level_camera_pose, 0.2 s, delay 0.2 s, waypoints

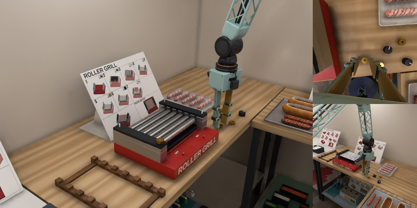R 295 651 1236, 0 100 0, 78 0 62, 43. Base. Camera 688, 1 42 91, 100 -1 0
R574663559500600500578500562043 B500500500

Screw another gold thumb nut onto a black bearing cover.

R574665559500600500578500562043
